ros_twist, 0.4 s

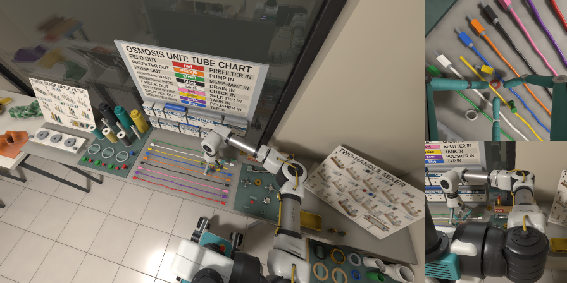R 465 172 -3, 0 1 -100, -42 91 1, 33, tips 0 -23 168, 20 11 167, -19 11 168. Base. Camera 101 22 972, 47 19 -86, 36 -93 0

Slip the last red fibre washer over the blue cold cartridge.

twist: {linear: {x: 0.005, y: -0.005, z: -0.058}, angular: {x: -0.02, y: -0.01, z: 0.00}}
gripper: {position: 0.034}
thumb: {thumb_x: 0.000, thumb_y: 0.000, thumb_z: 0.000}
index: {index_x: 0.000, index_y: 0.000, index_z: 0.000}
middle: {middle_x: 0.000, middle_y: 0.000, middle_z: 0.000}
cmd_vel: {linear: {x: 0.000, y: 0.000}, angular: {z: 0.000}}
